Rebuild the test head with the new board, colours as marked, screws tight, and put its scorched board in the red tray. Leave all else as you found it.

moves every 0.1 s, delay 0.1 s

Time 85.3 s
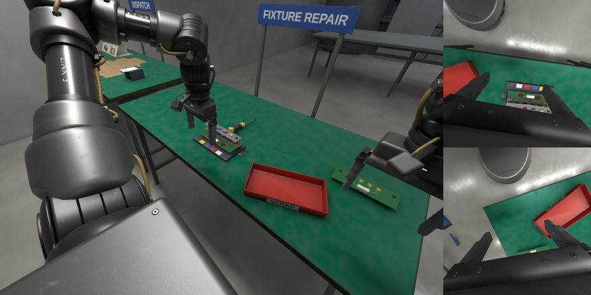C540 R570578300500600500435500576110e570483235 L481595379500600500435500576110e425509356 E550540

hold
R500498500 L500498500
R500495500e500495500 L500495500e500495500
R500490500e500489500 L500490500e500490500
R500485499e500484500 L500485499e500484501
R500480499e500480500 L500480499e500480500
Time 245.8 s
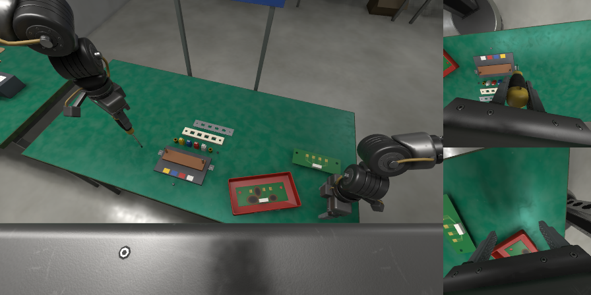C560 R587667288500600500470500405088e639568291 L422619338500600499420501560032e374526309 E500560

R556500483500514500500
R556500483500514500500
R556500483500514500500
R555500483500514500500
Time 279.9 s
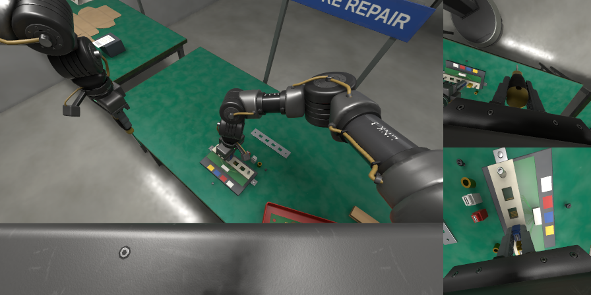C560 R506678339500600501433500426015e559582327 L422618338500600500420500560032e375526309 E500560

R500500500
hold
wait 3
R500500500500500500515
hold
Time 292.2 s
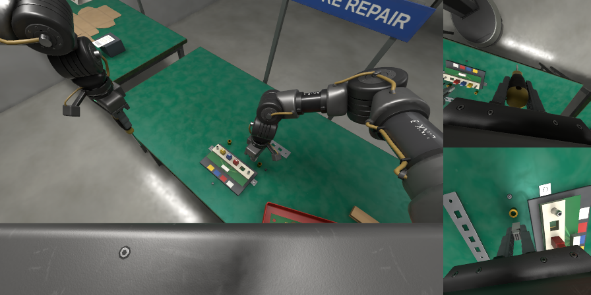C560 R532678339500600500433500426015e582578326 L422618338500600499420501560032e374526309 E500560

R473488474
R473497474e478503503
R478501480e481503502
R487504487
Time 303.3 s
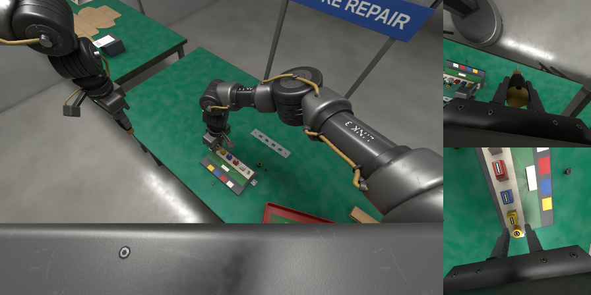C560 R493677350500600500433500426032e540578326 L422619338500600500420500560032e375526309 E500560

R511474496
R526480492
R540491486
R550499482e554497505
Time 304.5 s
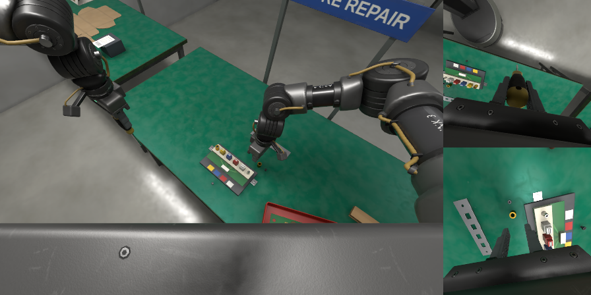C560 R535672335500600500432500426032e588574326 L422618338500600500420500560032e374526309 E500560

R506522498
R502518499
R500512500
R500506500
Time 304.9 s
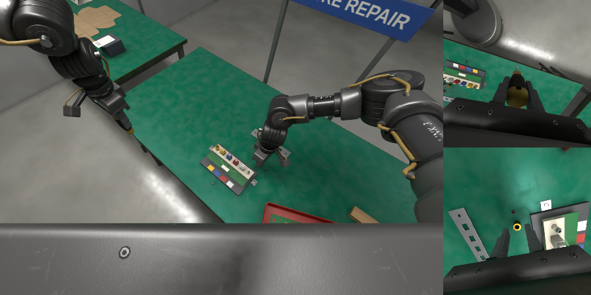C560 R539680334500600500432500426032e590579324 L422619338500600500420501560032e375526309 E500560

hold
hold
R499507501
R499513502
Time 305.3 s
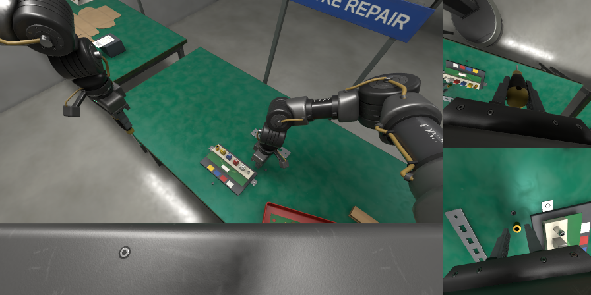C560 R538682334500600500432500426032e589580324 L422619338500600500420500560032e375526309 E500560

R499515501
R500511500500499500500
hold
hold
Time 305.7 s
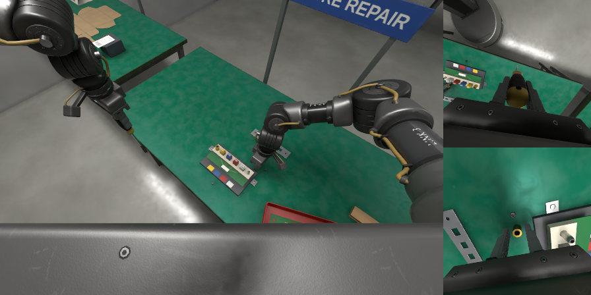C560 R538688334500600500433500426032e588584323 L422619338500600500420500560032e375526309 E500560

hold
R500500500500500500480
hold
hold
hold
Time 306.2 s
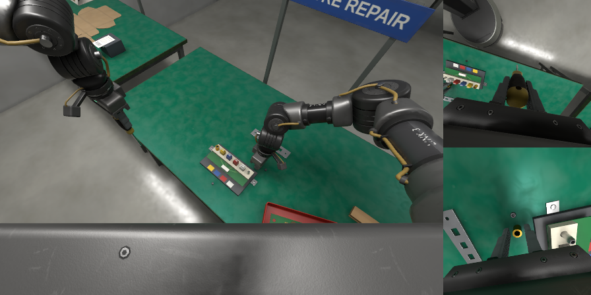C560 R538688334500600500433500426022e588584323 L422619338500600500420500560032e375526309 E500560

hold
hold
R500500500500500500493
R500500500500500500504
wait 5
R500493500
R499484499
R498473498e503481506
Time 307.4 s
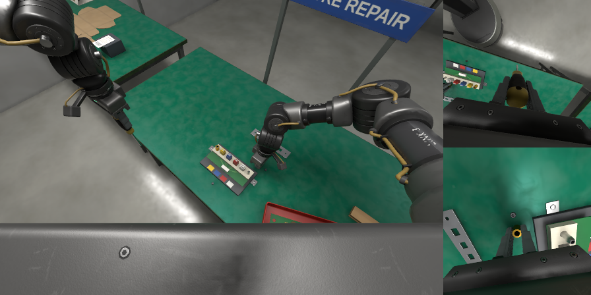C560 R538687334500600500433500426017e588583323 L422619338500600500420500560032e375526309 E500560

R497467497
R492467492
R486472487
R479482480
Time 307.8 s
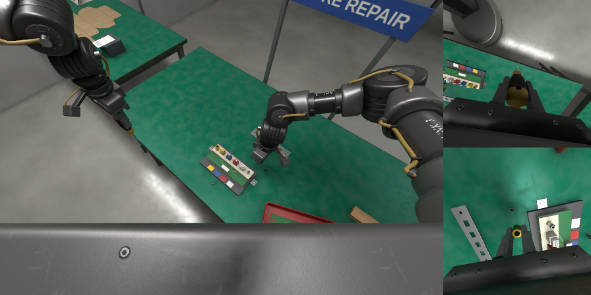C560 R536675333500600500433500426017e589575325 L422619338500600499420500560032e375526309 E500560

R475491476
R476498477
R482501483500501500500
R490504490
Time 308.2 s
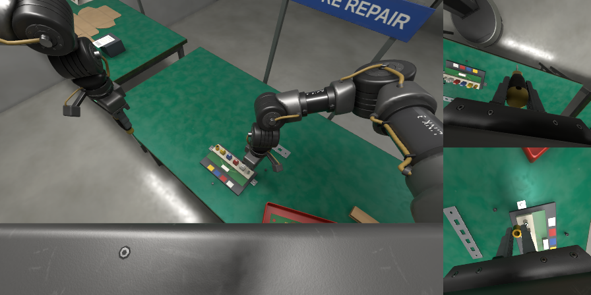C560 R527670324500600500433500426017e582575327 L422619338500600500420500560032e375526309 E500560

R496506495
R499505498
hold
hold
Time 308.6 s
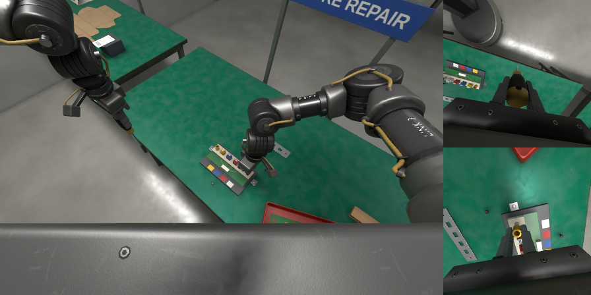C560 R524672321500600500432500426017e579577327 L422619338500600500420500560032e374526309 E500560

hold
R500501500
R501503500
R501505500
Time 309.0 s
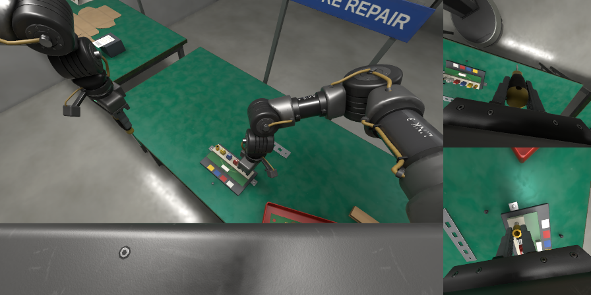C560 R524672321500600500432500426017e579577327 L422619338500600500420500560032e375526309 E500560

R500506500
R500506500
R500506500
R500506500
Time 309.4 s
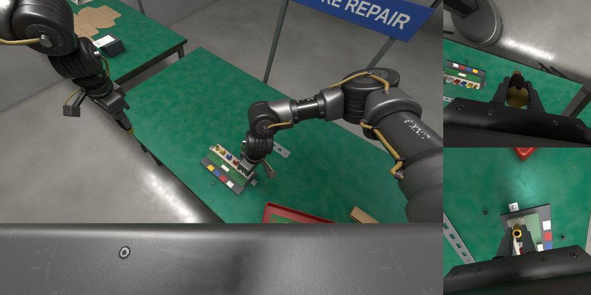C560 R524674321500600500432500426017e579579327 L422619338500600500420500560032e375526309 E500560

R500506500
R500506500
R500505499
R500505499
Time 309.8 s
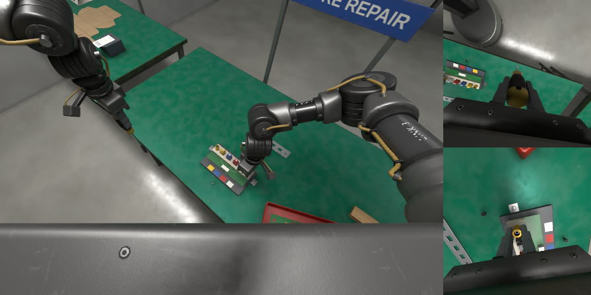C560 R524677322500600500432500426017e579581326 L422619338500600500420500560032e375526309 E500560

hold
R500500500
hold
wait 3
R500500500500500500515
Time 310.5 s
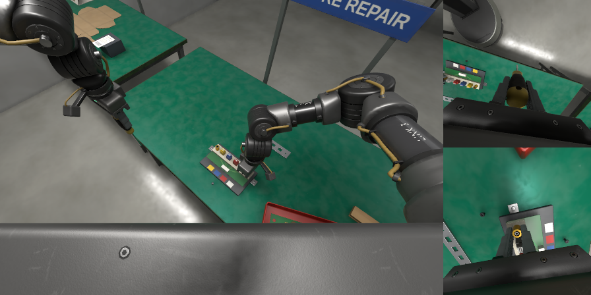C560 R524678321500600500432500426017e579582326 L422619338500600500420500560032e375526309 E500560

hold
hold
hold
hold
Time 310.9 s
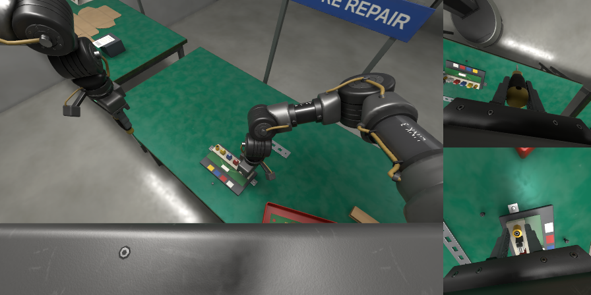C560 R524678322500600500432500426032e579582326 L422619338500600500420500560032e375526309 E500560

R500494499
R500486499
R504479505
R510476513500500500508
R519482526
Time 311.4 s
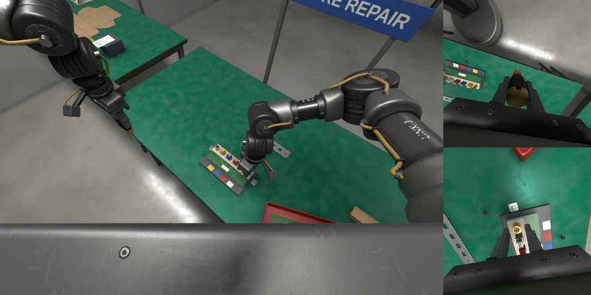C560 R525673322500600500432500426032e580579327 L422619338500600500420500560032e375526309 E500560

R527491538500500500508
R533498546
R534501547500500500505e520488497
R534502547e514489498
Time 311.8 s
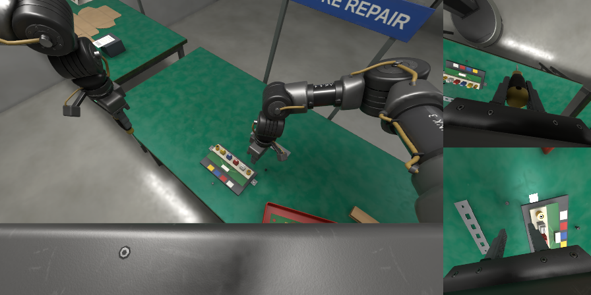C560 R535668336500600500432500426045e588572327 L422619338500600500420500560032e374526309 E500560

R533501546500500500505
R529505541
R524511533
R518519524
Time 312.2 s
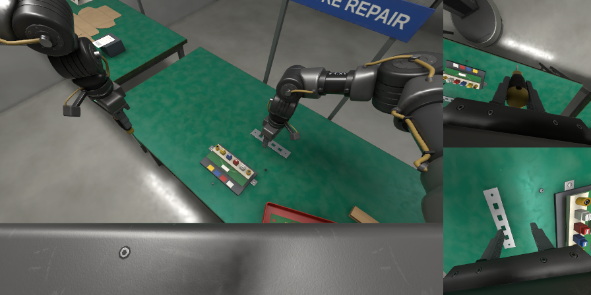C560 R548669355500600500432499426055e592570326 L422619338500600500420500560032e375526309 E500560

R513524517
R507527510
R503527505
R501522502
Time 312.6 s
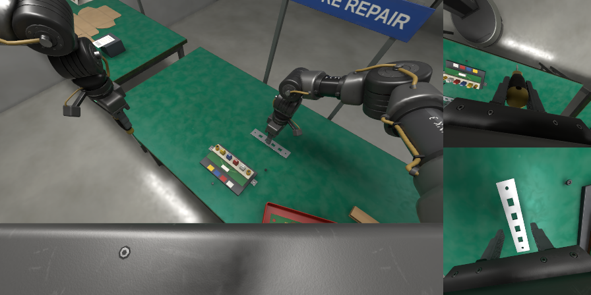C560 R554678363500600500432499426055e589575326 L422619338500600500420500560032e374526309 E500560

R500515500
R500508500
hold
R500500500
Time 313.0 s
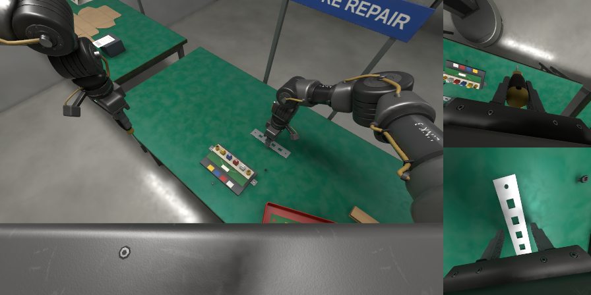C560 R554686363500600500432500426055e586580325 L422619338500600500420500560032e375526309 E500560

hold
hold
R500504500
R499508500
R499508500500499500500
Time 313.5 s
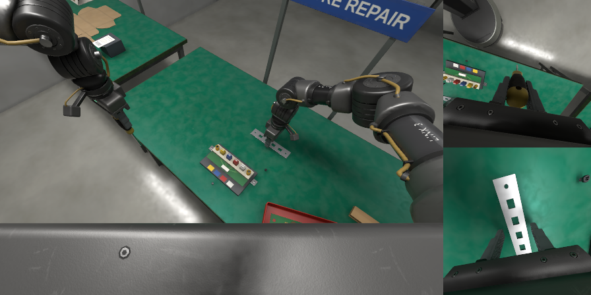C560 R554686363500600500432500426055e586581325 L422619338500600500420500560032e375526309 E500560

R499505500
hold
hold
R501500500500500500460
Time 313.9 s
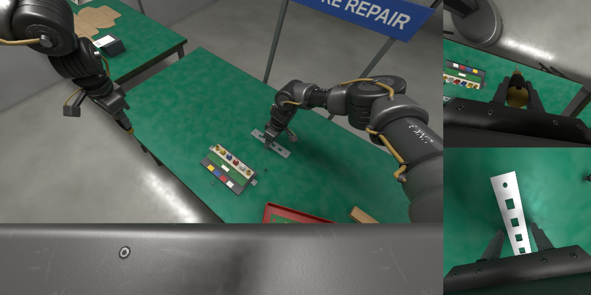C560 R554689363500600500433500426055e584582325 L422619338500600500420500560032e375526309 E500560

R501501500500500500460
R500501500500500500460
R500500500500500500460
R500500500500500500490
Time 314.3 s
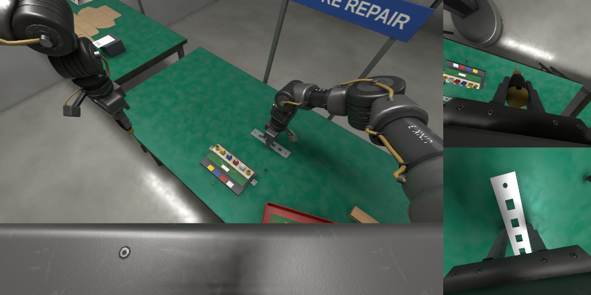C560 R554689363500600500433500426040e584582325 L422619338500600500420500560032e375526309 E500560

R500500500500500500490
R500500500500500500490
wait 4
R500492500
R500483499e506485504
R498471498
R494465496
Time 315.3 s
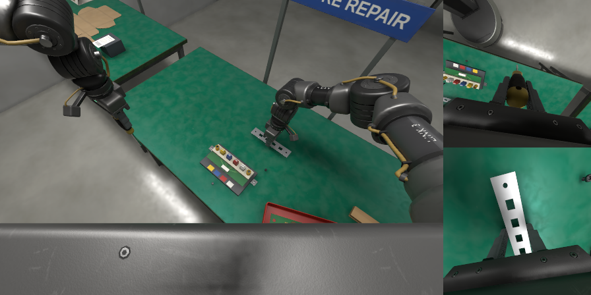C560 R554686363500600500433500426040e586580325 L422619338500600499420501560032e374526309 E500560

R488465493
R482471489
R474479484
R467485480
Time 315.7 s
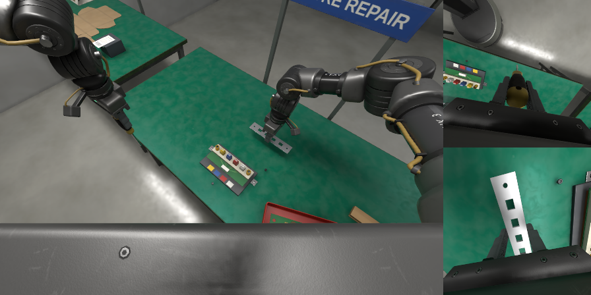C560 R549672360500600500433500426040e589571327 L422619338500600500420500560032e374526309 E500560

R459492475
R454497472e473503506
R452500470
R452499471
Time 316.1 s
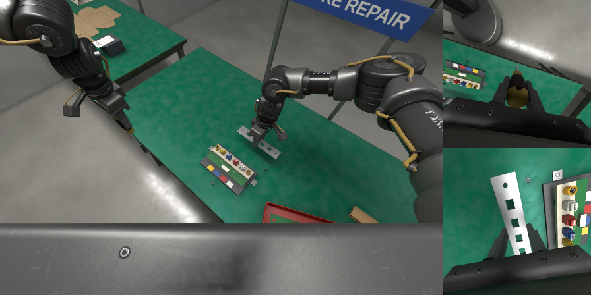C560 R534669351500600500433500426040e582571328 L422619338500600499420500560032e374526309 E500560

R456499472
R462500476500501500500
R469501480
R477502486500500500500
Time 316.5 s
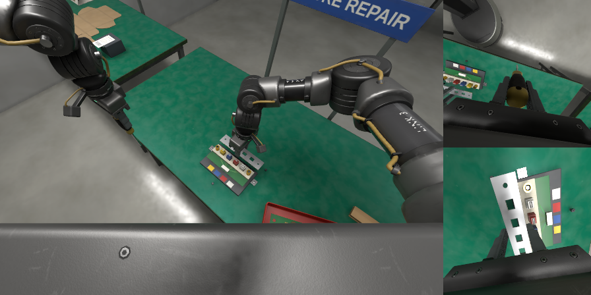C560 R516669340500600500433500426040e570574329 L422619338500600500420500560032e375526309 E500560

R487504492
R495506497
R499504499
hold
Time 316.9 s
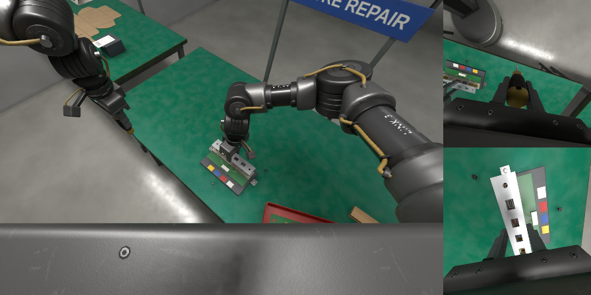C560 R509670336500600500432500426040e564577329 L422619338500600500420501560032e375526309 E500560

hold
hold
R500500500
R500502500
R500503500
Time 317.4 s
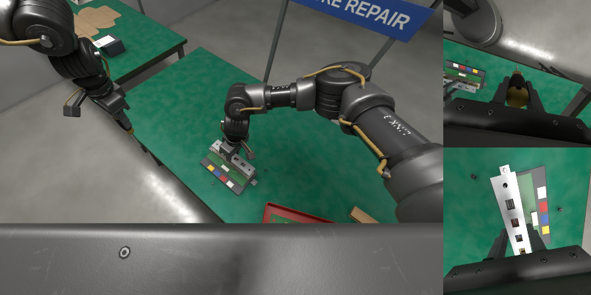C560 R509671336500600500433500426040e563577329 L422619338500600500420500560032e375526309 E500560

R501503500
R501503500
R501505499
R500505499
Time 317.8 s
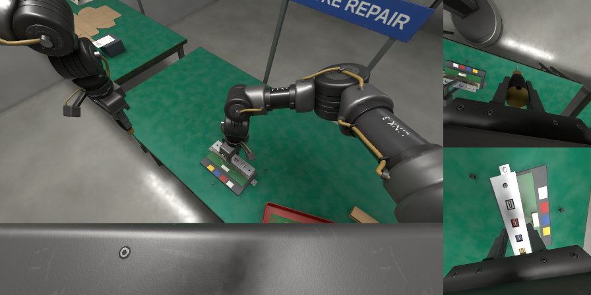C560 R509672336500600500433500426040e563578329 L422619338500600500420500560032e375526309 E500560

R500505500
R500504500
hold
R500499500
hold
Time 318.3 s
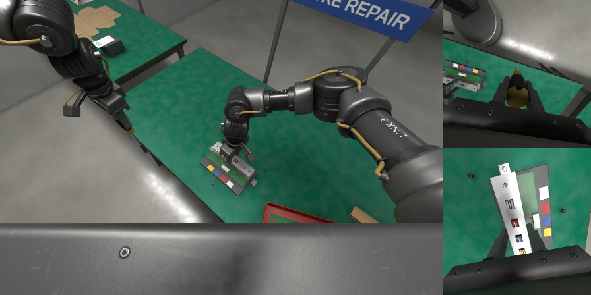C560 R509674336500600500433500426040e563579329 L422619338500600500420500560032e375526309 E500560

hold
hold
hold
R500500499500500500514
hold
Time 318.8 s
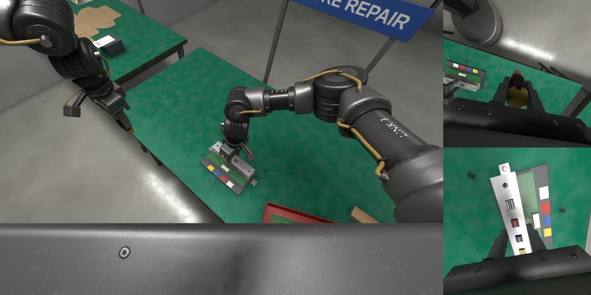C560 R509674336500600500433500426040e563579328 L422619338500600500420500560032e375526309 E500560

hold
hold
R500498500
R500492499
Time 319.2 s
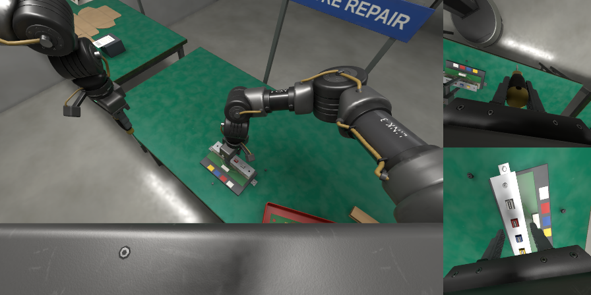C560 R509674336500600500433500426054e563579328 L422619338500600500420500560032e375526309 E500560

R496487495500500500492
R486487484e487486504
R476491473500500500482e475487503
R468495465e467493500
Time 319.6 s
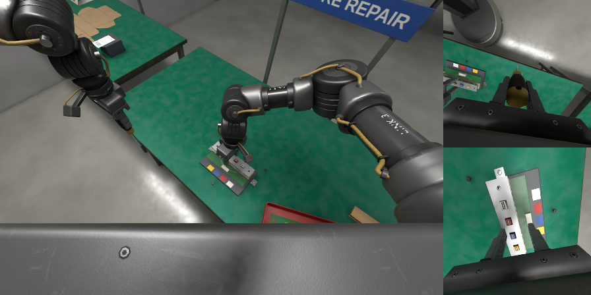C560 R505669331500600500433500426039e561576329 L422619338500600499420500560032e374526309 E500560

R466500463500500500491e463497497
R470507467e464504494
R477513474e471511492
R485519481
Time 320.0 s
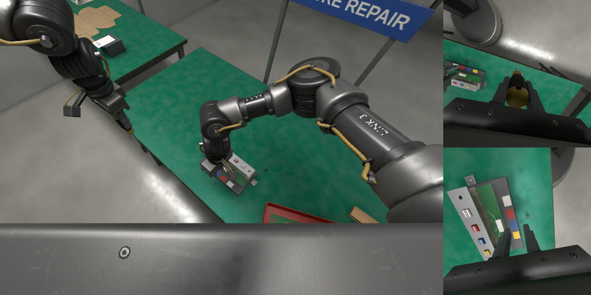C560 R493671318500600500433500426027e548575329 L423619338500600500420501560032e375526309 E500560

R490523488
R495525494
R498522497
R499515499
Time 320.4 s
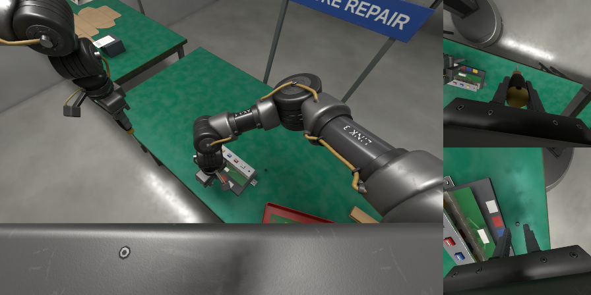C560 R489680313500600500433500426027e541582325 L422619338500600500420500560032e375526309 E500560

R500509500
R500504500
hold
R500500500
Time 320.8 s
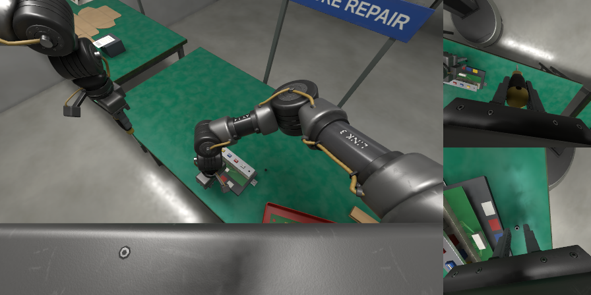C560 R488684313500600500433500426027e541585324 L422619338500600500420500560032e375526309 E500560

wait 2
R500503500
R500507500
R500508500
R500506500
R500504500
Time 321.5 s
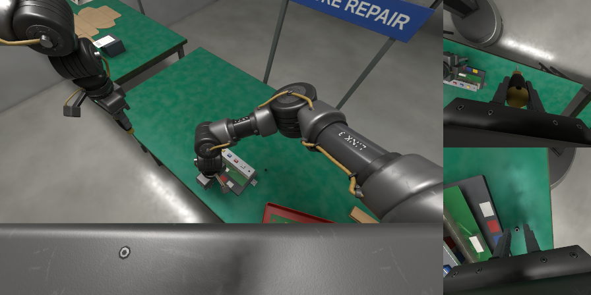C560 R488686313500600500433500426027e540587323 L422619338500600500420500560032e375526309 E500560

hold
hold
R500500500500500500481
hold
hold
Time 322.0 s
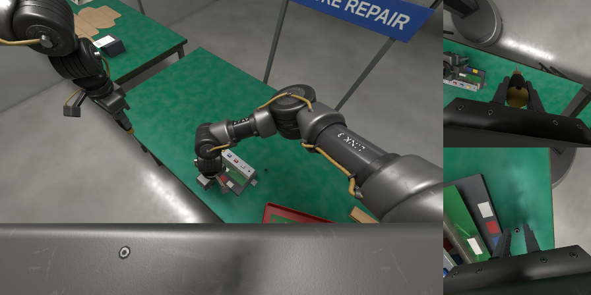C560 R488687313500600500433500426027e540587323 L422619338500600500420500560032e375526309 E500560

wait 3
R500500500500500500497
R500500500500500500497
R500500500500500500497
hold
hold
R501491500
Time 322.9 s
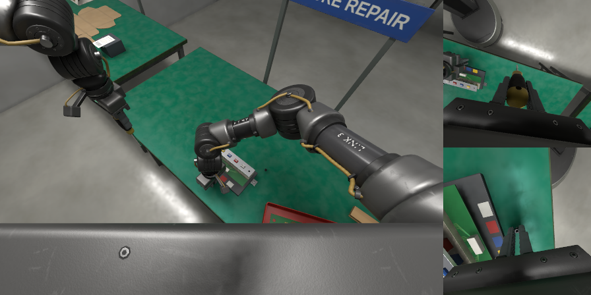C560 R488687314500600500433500426010e540588322 L422619338500600500420500560032e375526309 E500560

R501480500
R501470504e501478509
R501465509e502471511
R502467519e505473510
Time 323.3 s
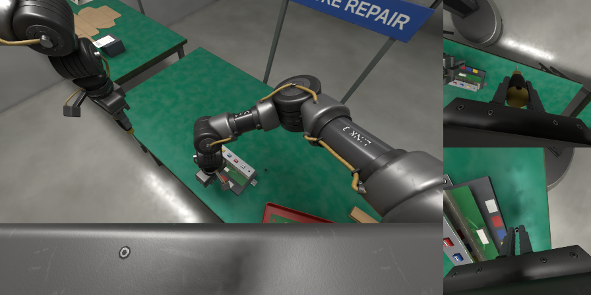C560 R489678315500600500433500426010e541583325 L422619338500600500420500560032e375526309 E500560

R504473528
R506483540
R507490549
R507496551
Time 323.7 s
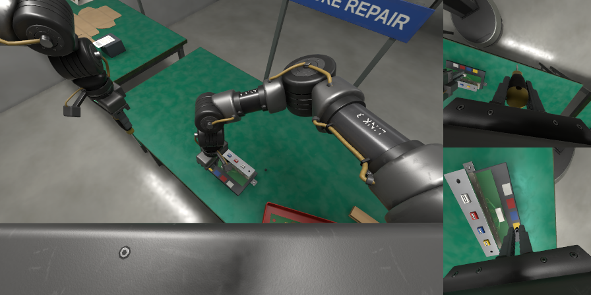C560 R490668328500600500433500426010e544573328 L422619338500600500420500560032e375526309 E500560

R507499550
R505500542
R504501531e491495500
R502504518
